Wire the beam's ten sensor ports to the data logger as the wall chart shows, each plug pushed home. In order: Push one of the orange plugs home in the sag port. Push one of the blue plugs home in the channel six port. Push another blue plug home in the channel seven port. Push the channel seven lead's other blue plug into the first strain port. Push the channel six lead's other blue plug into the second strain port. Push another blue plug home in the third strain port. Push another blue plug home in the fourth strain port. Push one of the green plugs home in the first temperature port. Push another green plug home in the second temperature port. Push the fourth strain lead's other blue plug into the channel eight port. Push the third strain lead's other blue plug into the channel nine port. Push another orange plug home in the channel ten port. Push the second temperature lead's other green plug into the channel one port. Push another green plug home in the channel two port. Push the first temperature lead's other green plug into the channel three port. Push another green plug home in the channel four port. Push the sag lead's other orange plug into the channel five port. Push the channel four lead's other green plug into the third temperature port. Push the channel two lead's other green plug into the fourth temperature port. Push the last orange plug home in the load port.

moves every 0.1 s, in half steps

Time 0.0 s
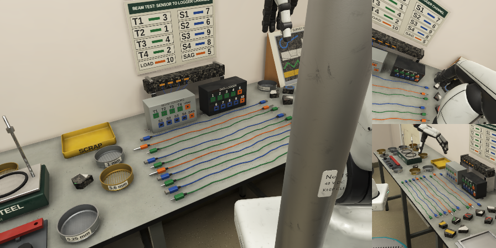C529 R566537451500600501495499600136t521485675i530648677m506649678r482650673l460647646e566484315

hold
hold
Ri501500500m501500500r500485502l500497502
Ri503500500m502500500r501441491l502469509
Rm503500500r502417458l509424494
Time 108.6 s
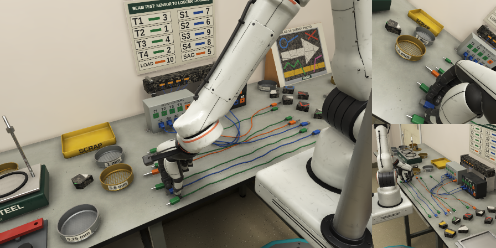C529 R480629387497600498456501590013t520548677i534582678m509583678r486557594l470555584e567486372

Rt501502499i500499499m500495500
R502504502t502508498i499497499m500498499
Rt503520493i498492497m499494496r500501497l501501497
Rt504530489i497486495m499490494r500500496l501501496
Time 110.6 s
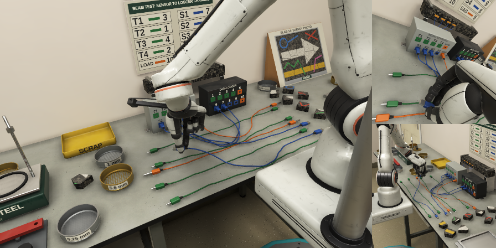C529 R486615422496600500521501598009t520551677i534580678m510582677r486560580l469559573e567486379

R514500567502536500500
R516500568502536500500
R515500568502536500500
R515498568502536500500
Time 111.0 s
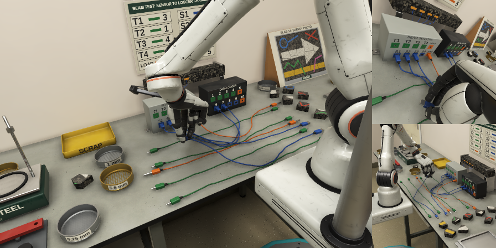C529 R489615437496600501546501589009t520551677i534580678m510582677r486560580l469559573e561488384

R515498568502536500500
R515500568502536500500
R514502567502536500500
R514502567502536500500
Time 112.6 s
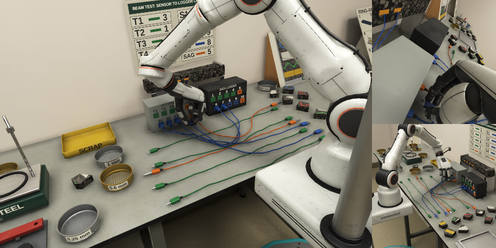C529 R493623476498600503591500542009t520551677i534580678m510582677r486560580l469559573e542506408

R487498527501518504500
R488498529
R494498518
R498496511
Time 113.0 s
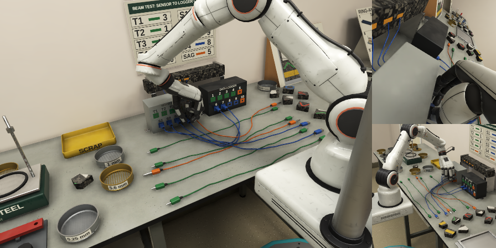C529 R491623481497600504594501535009t520551677i534580678m510582677r486560580l469559573e539510412

R498498509502500502500
R497498507
R499498506
R499498506500500500500
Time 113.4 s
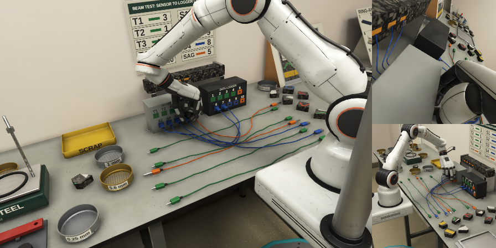C529 R490623483497600504594501535009t520551676i534580678m510582677r486560580l469559573e539511413

R499498506
hold
hold
hold
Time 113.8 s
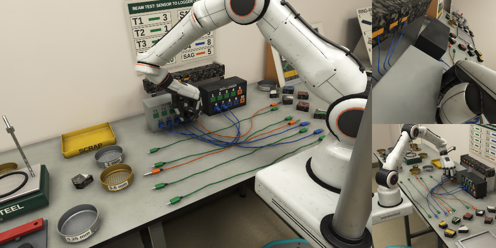C529 R490623484497600504594501534009t520551676i534580678m510582677r486560580l469559573e538511413

R499496504500504502500t506529489m498486494r499501499
R497496505500510502500
R497498507500510500500
R497498507502506500500
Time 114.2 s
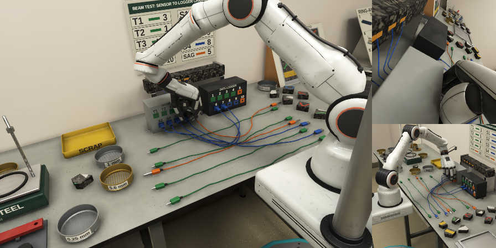C529 R489623484498600504596501529009t520551676i533580678m508582677r485561580l469559573e537513414

hold
R501496504
hold
hold
R501498504500502500500t503515495i499493497m500493497
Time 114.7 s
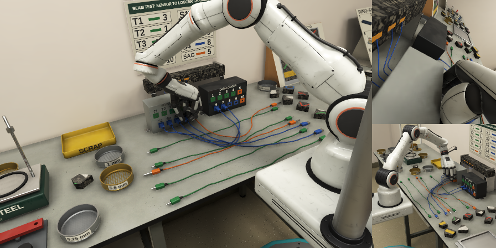C529 R489623484498600505596501528009t519551676i533580678m508582677r485561580l469559573e537513415

Rt501500500i500499500m500499500l500500501
Rt500499500i500501500m500501500l500500501
Rt501499500i500502500m500501500l501500500
Rt501498500m500501500l501500500
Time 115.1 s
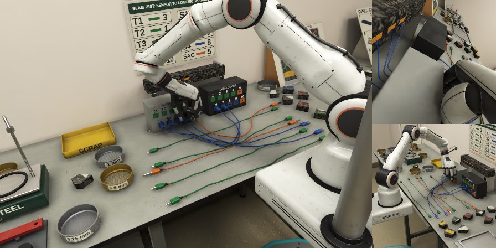C529 R489623485498600505596501528012t518550676i534582678m508585678r485561580l469559573e537514415

Rm500500499
R501500496500494500500t502498500i500501500
R503504487500486500500
R505506485500484498500t502497501
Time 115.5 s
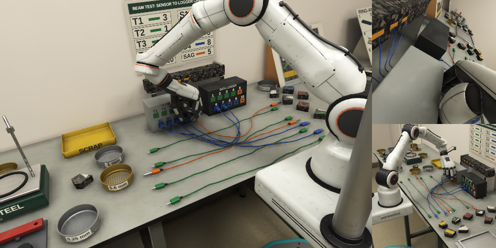C529 R489624484497600505594501534013t521551676i534583678m508585677r485561580l469559573e538512413

R506504489t500496501i499500500
Rt498496501
R503500495498500500500t497495501m500498500r501500500l499500500
hold
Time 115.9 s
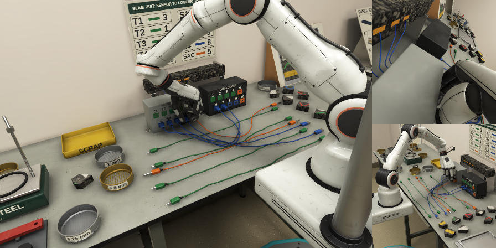C529 R489624483497600504593501536013t521550676i533583678m508584677r486561580l468559573e538511413

Rt497495501
Rt500497501i501500500m501497501r500496514l503496512
Rt500498501
Rm500496500
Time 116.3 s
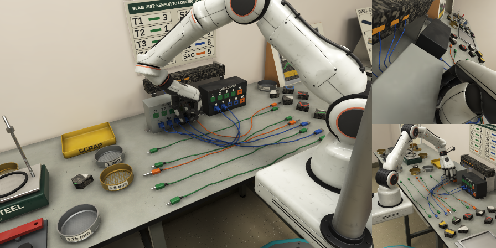C529 R489624483497600504593501536012t521550676i534583678m509582678r486557593l470555584e538511413

Rt500505499i499497499m500498499l500500501
Rt501516495i498492497m499494496r500501497l500501497
Rt502526490i497487495m499489494r500500496l501500496
R500498500t503527490i497485495m499488494r500500496l501501496
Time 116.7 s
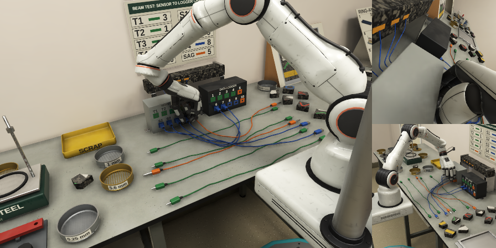C529 R489624483498600504593501536007t521553676i533583678m509580677r486557590l470556581e538511413

R494494501t503526490m499488495r500500496l501501496
R491494506i498485495r500500496
R490494510t503526490r500501496l500501497
R491496516i498483494m500488494r500501496l500501497
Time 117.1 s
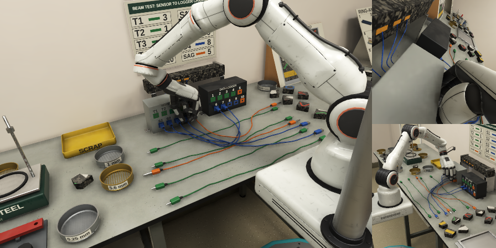C529 R488624483498600503594500535006t521554675i534584678m508579677r486558585l470557577e537512413

R490496521
R490496519t503526490r499501496l500501497
hold
hold
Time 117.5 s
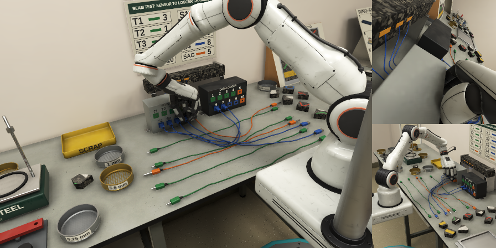C529 R488624484499600503594500535006t521554675i534584678m508580677r486559581l469559573e537514414

R497496507t503523491i497485495m500489495r500501500
R501498504t502511496i498492497m500496498r500499503l501498503
R502498502t501497500i499500499m500504500r500499509l501498508
Rt500492501i500503500m500506501l500498506
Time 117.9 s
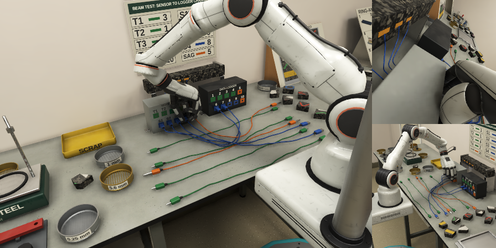C529 R488624484498600504593501536010t521552675i533585678m508582677r486557587l470556579e537513414

R502496502t500492501m501507501r500500504
Rt500492502i500502500m501505501r500500503l500500502
R504492499t500492502m500501500r500500503l501500502
R503484497t500491502r500500503l501500502
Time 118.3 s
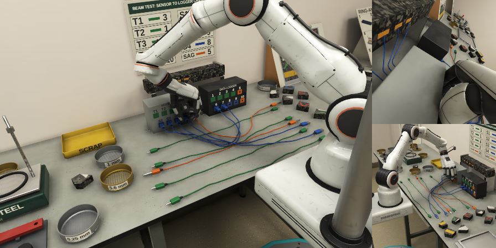C529 R489623484498600504593501536016t521549676i533586678m509587678r486557592l470556582e538512413

R504468491500496500500i501502500r500500503l500500502
R503454483500490500500t500492501l500500502
R497462478500480500500t500497500i500499500
R492478473500472500500t500503499
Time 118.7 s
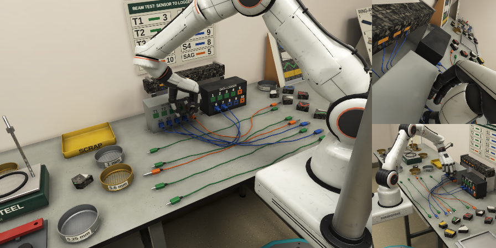C529 R488616481497600504589501546025t521541677i534587678m509587678r486557594l469556584e541507409

R490490471500466500500t500505499
R490496473500466500500t500504500
R488498474500466500500
R488498474500466500500
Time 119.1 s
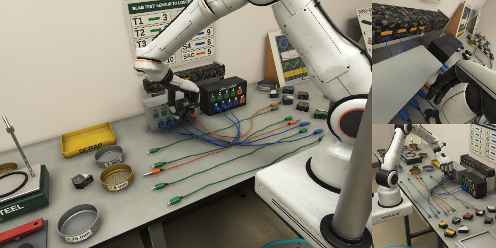C529 R485615475497600503574501568020t521546677i534586678m509587678r486557594l469556584e545501403

R488498474500464500500
R488500474502464500500
R490498473500466500500
R488498474500466502500
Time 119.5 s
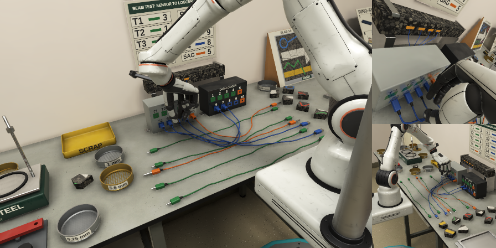C529 R482615469497600502552500585020t521546677i534586678m509587678r486557594l469556584e549497398

R488498474500466502500
R488498474500466500500
R488498474500466500500
R489498476500466500500
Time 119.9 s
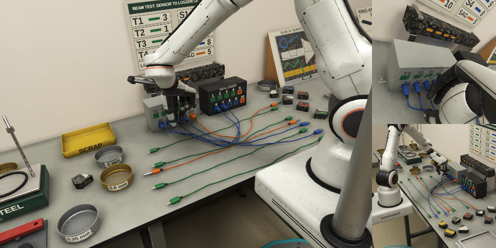C529 R479615463497600502528500596020t521546677i534586678m509587678r486557594l469556584e554493394

R489500476500466502500
R488500474498466502500
R490500473498466500500
R488500474500466500500
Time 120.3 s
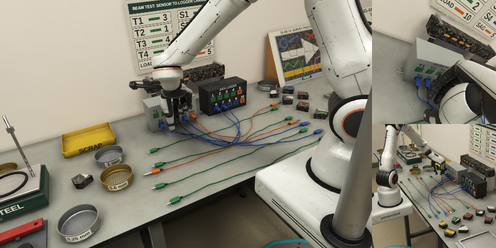C529 R476616458497600500502500600020t521546677i534586678m509587678r486557594l469556584e559490391

R488502474500466502500
R489502476500466502500
R489502476498466500500
R489502476498466500500
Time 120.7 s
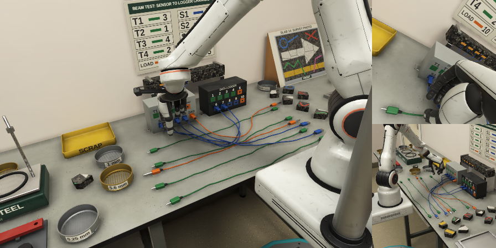C529 R473617452497600499476500597020t521546677i534586678m509587678r486557594l469556584e562489389

R489502478500468502500
R490502480500470502500
R492502483498476500500
R496500489498484500500
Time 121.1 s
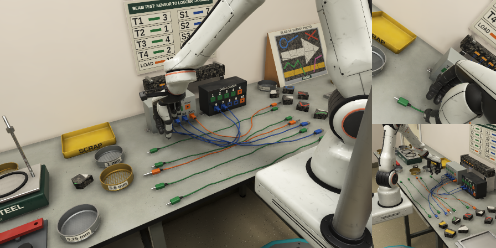C529 R470618448498600499456500590020t521546677i534586678m509587678r486557594l469556584e564488388

R499498494498492502500
R502498498
hold
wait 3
R502498502
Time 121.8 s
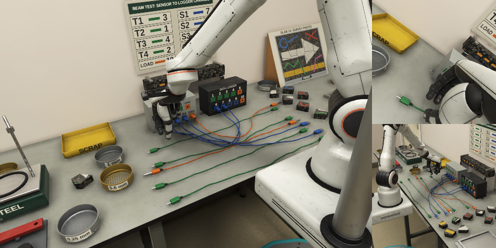C529 R470618447497600498455500589020t521546677i534586678m509587678r486557594l469556584e565487388

hold
hold
hold
R491506494500498500500
R477514487
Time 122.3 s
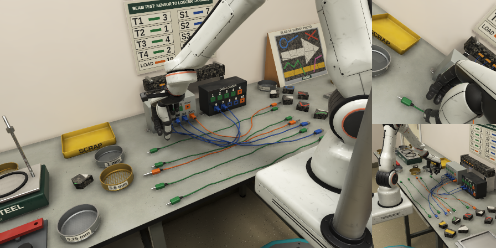C529 R469619447497600498454500589020t521546677i534586678m509587678r486557594l469556584e564488389

R465520479500498500500
R460522476500496500500
R464522477
R474522483500498502500
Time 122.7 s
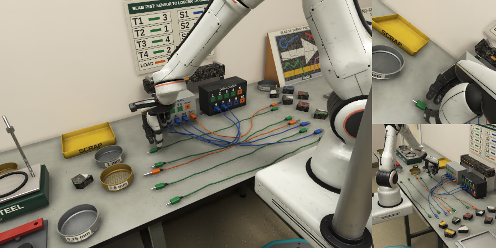C529 R460624442498600498452500588020t521546677i534586678m509587678r486557594l469556584e557491389

R483522489500498502500
R492520493
R498520498
R500518500
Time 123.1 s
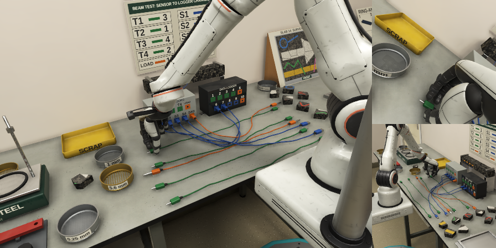C529 R458629440497600498451500587020t521546677i534586678m509587678r486557594l469556584e552493390

R502512500
R504504499
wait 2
Rt500505500i500495500m500495500
hold
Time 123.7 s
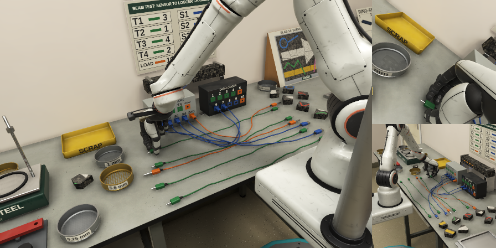C529 R458629440497600498451500587016t521547677i534584678m509584678r486557594l469556584e552494391

Rt500506500i500495500m500495500
Rt501507499i500495500m500495500
Rt501507498i499497499m500498499
Rt502518494i498493497m500494497r500500496l501500498
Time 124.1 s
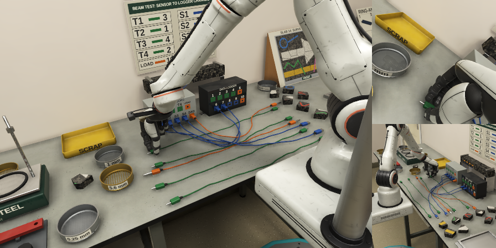C529 R458629440497600498451501587012t521548677i534580678m509581678r486557594l470556584e552493391

Rt503529489i497489495m499490494l501501496
Rt504532488i498487495m499487494r500500496
R502500502i498486495m499487494r500500496l501501496
R502496502t503530489r500500496
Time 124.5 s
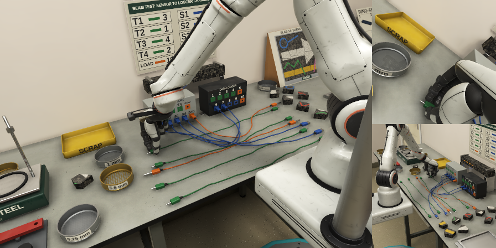C529 R458630440497600498451501587009t521551677i534581678m509581677r486557588l470557579e552494391

R502486502r500501496l500501497
R502472502500504500500r500501496l500501497
R503462503500512500500
R503458505502522500500r499501496l500501497
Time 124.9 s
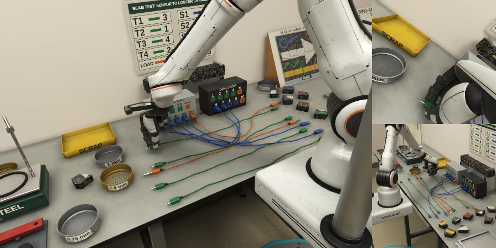C529 R458624441497600498457500590009t521551677i534581678m509581677r486558584l470558575e554492389

R506460507502530500500
R506468507500534500500r499501497l500501497
R506472509500536500500
R506476509500536498500r500502499l500500499
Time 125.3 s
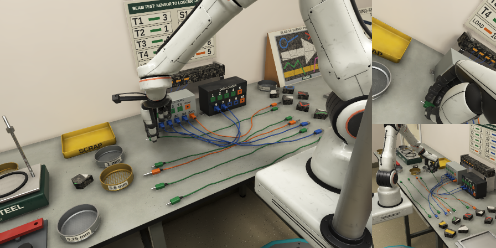C529 R459617443496600500482500598009t521551677i534581678m509582677r486559580l469560572e554492388

R506476507500536498500
R506476507500536500500
R506476509500536500500
R506478509500536498500
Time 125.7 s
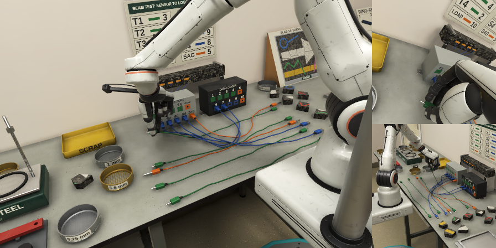C529 R460612445495600501510500600009t521551677i534580678m509582678r486560580l469559572e551493388

R506480509500536498500
R506480509500536500500
R506482511500536500500
R507484513500536498500
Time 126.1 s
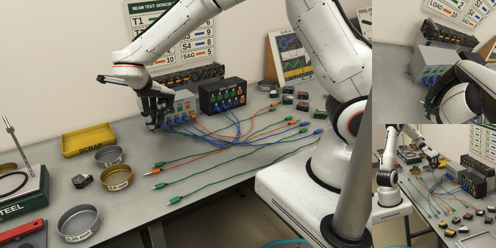C529 R461608448495600502536500593009t521551677i534580678m509582678r486560580l469559572e547496389

R508486517500536498500
R508490519500536498500
R510494520500536500500
R511498522500536500500
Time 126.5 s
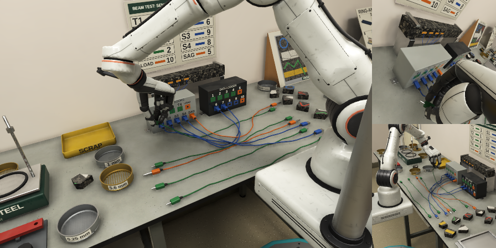C529 R463606452496600503561500580009t521551677i534580678m509582678r486560580l469559572e541500392

R511498522500536500500
R511496522500534498500
R511494524500534498500
R511496522500536500500
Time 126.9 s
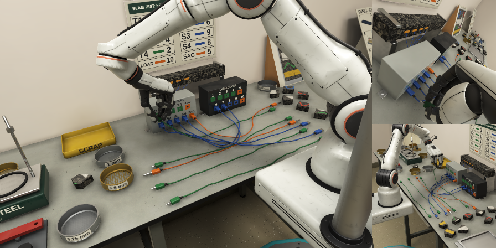C529 R465605457497600503580500560009t521551677i534580678m509582678r486560580l469559572e536506397

R509502525500534500500
R506510527500530500500
R501520526500524500500
R499528523500512500500
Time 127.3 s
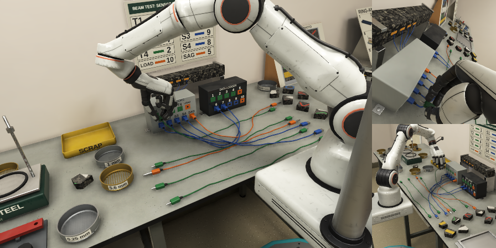C529 R465609463498600504591500543009t521551677i534580678m509582678r486560580l469559572e530513402

R497524515500504500500
hold
R502498500500500502500
hold
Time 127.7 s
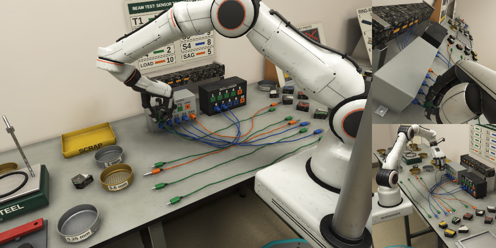C529 R464611464498600504591500542009t521551677i534580678m509582678r486560580l469559572e529516404

hold
R500498508
R497498515500502500500t504529489i497485494m499486493r500501499
R495498517
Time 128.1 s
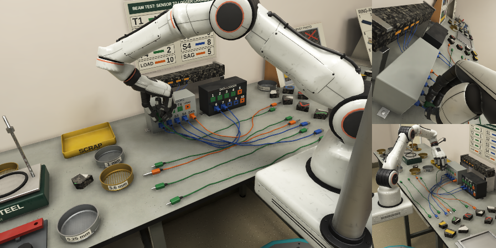C529 R464611467498600504591500541009t521551677i534580678m509581677r486561580l469559572e528517405

R495498513
R496498511
R498498509
R497496507
